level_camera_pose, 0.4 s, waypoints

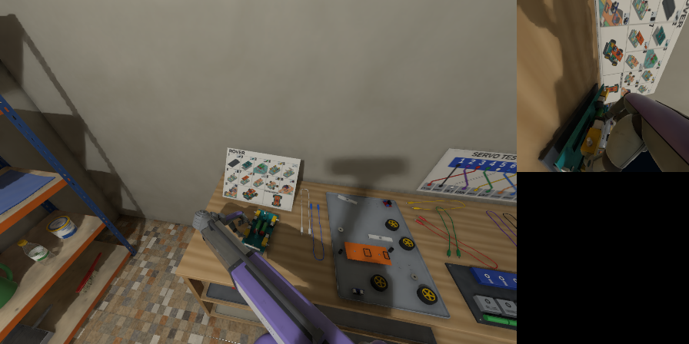R -53 805 515, 73 61 -31, 40 -2 92, 35, tips 15 7 123, 15 81 123, 7 33 70, -8 28 64, -17 31 56. Base. Camera 1680, 0 65 76, 100 0 0
R487701379573561469540498592035t500500500i500500500m500500500r500500500l500500500 B500500500

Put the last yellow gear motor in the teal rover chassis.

R487703379572562469540499592020t500519497i503478498m500500501r500500499l501500501
